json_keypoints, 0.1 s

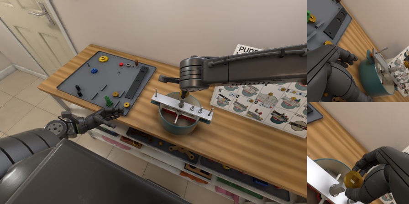R 471 59 191, 0 0 -100, 100 5 0, 29, tips 13 18 104, 20 60 105, 5 60 105, -8 36 47, -18 35 43. L 299 265 126, 29 -96 -3, -89 -29 36, 81, tips 13 10 103, 18 -89 104, 3 -90 105, -11 -90 102, -24 -88 86. Base. Camera 119 31 587, 54 24 -81, 41 -91 0
{"right": {"points": [470.7, 58.5, 311.3, 446.3, 57.5, 191.2, 495.6, 59.8, 191.3], "thumb": [12.7, 18.1, 104.3], "index": [19.9, 60.1, 105.3], "middle": [4.5, 59.8, 104.9], "ring": [-8.2, 36.0, 46.8], "little": [-18.4, 34.8, 42.7]}, "left": {"points": [263.7, 379.7, 130.0, 254.3, 250.7, 144.2, 343.6, 279.4, 108.0], "thumb": [12.6, 10.4, 103.3], "index": [17.7, -89.0, 104.3], "middle": [3.3, -89.5, 105.2], "ring": [-10.6, -90.1, 102.1], "little": [-23.7, -87.9, 85.7]}, "base": [0.0, 0.0, 0.000]}

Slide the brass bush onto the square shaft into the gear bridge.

{"right": {"points": [470.2, 57.1, 307.5, 453.6, 57.2, 187.4, 487.9, 59.7, 187.6], "thumb": [13.6, 35.8, 99.4], "index": [18.7, 50.6, 103.2], "middle": [4.6, 52.1, 103.0], "ring": [-8.2, 36.1, 46.5], "little": [-17.9, 34.0, 43.4]}, "left": {"points": [264.0, 380.2, 129.7, 254.5, 251.3, 144.1, 343.9, 279.9, 107.8]}, "base": [0.0, 0.1, 0.000]}
